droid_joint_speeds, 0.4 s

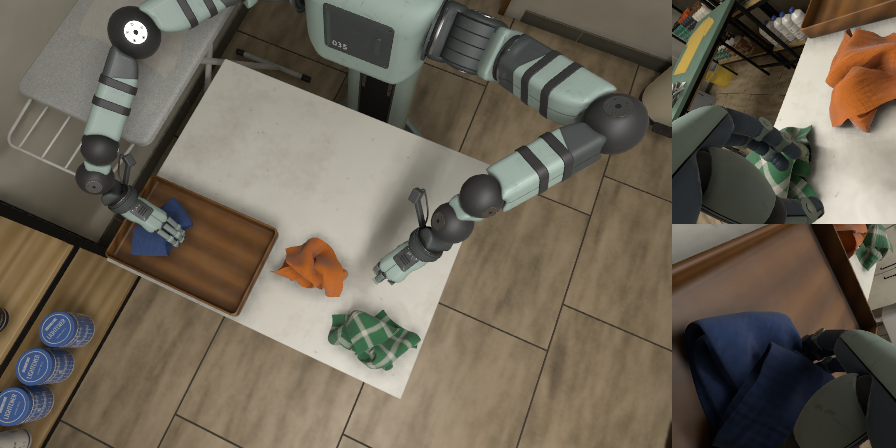R joints 99 35 43 54 22 -51 -133, 604 -288 20, 16 -8 -98, 4 100 -7, 81, tips 13 -21 98, 18 99 98, 4 100 99, -11 100 96. L joints 135 59 44 116 41 -2 -65, 494 241 143, -1 0 -100, -86 50 1, 32, tips 12 -17 105, 20 -61 106, 6 -62 106, -9 -34 55. Torso joints 709. Base. Camera 687 213 1065, -24 -12 -96, -42 91 -1

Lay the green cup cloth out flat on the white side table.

[0.32, 0.04, -0.07, 0.20, 0.12, -0.05, 0.07, 0.00, 0.000, 0.000, 0.000, 0.000, 0.000, 0.000, 0.000, 0.000, 0.000, 0.000, 0.000, 0.000, 0.00, 0.00, 0.00, 0.00, 0.00, 0.00, 0.00, 0.60, 0.000, 0.000, 0.000, 0.000, 0.000, 0.000, 0.000, 0.000, 0.000, 0.000, 0.000, 0.000, 0.000, 0.000, 0.000, 0.000]
